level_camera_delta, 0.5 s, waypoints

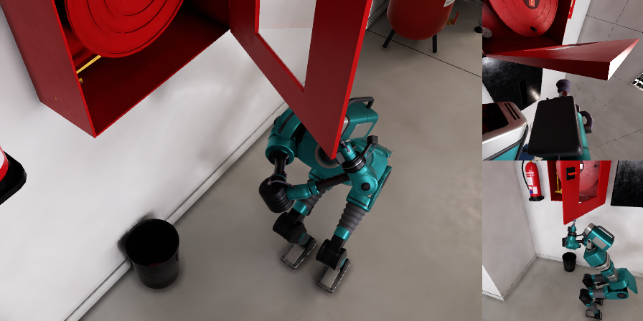R 262 1117 982, -55 -72 42, 23 -62 -75, 40. Camera 2354, 1 79 62, 100 -1 0

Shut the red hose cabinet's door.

R491500499499501498500
